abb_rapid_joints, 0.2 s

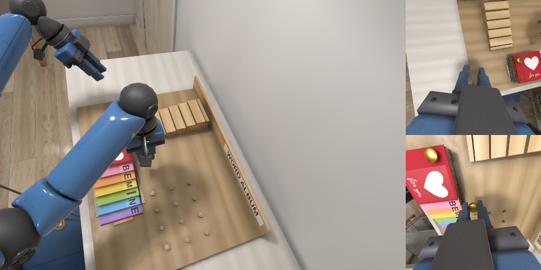R joints -33 23 89 0 -112 -60, 488 50 90, 1 0 -100, 100 5 1, 21. L joints 38 -8 131 30 -102 -47, 414 342 143, 54 -20 -82, -34 -94 0, 24. Torso joints 683. Base. Camera 444 -284 692, 30 49 -82, 93 -34 14
T_ROB_R: MoveAbsJ [-33.1,23.2,88.9,-0.2,-111.7,-59.9], vmax, fine, tool0;
T_ROB_R: g_MoveTo 20.6;
T_ROB_L: MoveAbsJ [38.4,-7.6,131.2,29.7,-101.9,-46.5], vmax, fine, tool0;
T_ROB_L: g_MoveTo 23.8;
Set_torso [682.7];
Set_base [0.0,0.0,0.0];

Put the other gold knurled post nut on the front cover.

T_ROB_R: MoveAbsJ [-36.4,21.6,94.4,-0.2,-113.7,-81.1], vmax, fine, tool0;
T_ROB_R: g_MoveTo 0.0;
T_ROB_L: MoveAbsJ [38.4,-7.7,131.3,29.7,-101.9,-46.6], vmax, fine, tool0;
Set_base [0.2,-0.1,0.0];
